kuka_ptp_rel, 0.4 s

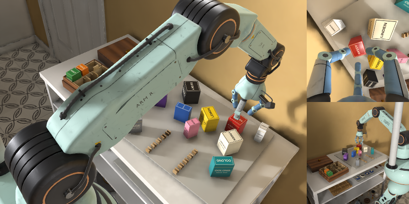R joints 4 55 68 1 53 -136, 634 -43 120, 0 1 -100, -65 76 1, 44, tips 0 -30 146, 26 15 146, -26 15 147. Torso joints 322. Base. Camera -77 -302 824, 51 49 -71, 73 -68 5

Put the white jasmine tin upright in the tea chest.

PTP_REL {A1 5.12, A2 8.85, A3 -17.64, A4 0.21, A5 9.17, A6 -5.66}
GRIP(44.7)
